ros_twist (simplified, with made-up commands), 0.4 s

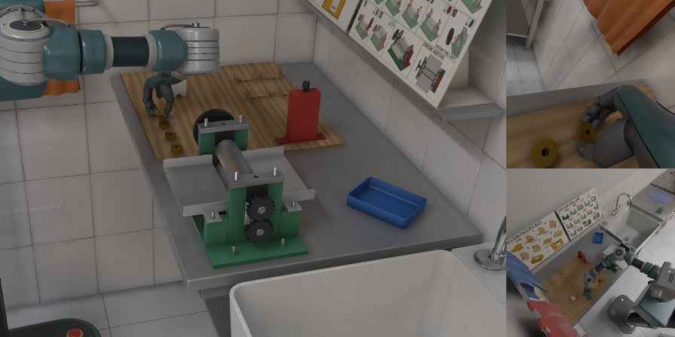R 409 217 873, 0 0 -100, -64 77 0, 21, tips 15 26 125, 24 63 125, 6 62 126, -10 43 56, -22 42 51. Base. Camera -12 -1479 1739, 33 79 -51, 93 -35 6

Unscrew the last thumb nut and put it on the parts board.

twist: {linear: {x: 0.000, y: 0.000, z: 0.000}, angular: {x: 0.00, y: 0.00, z: 0.00}}
gripper: {position: 0.026}
thumb: {thumb_x: -0.005, thumb_y: -0.034, thumb_z: 0.006}
index: {index_x: 0.003, index_y: 0.025, index_z: 0.005}
middle: {middle_x: 0.000, middle_y: 0.016, middle_z: 0.003}
ring: {ring_x: 0.000, ring_y: 0.000, ring_z: 0.000}
little: {little_x: 0.000, little_y: 0.000, little_z: 0.000}
cmd_vel: {linear: {x: 0.000, y: 0.000}, angular: {z: 0.000}}
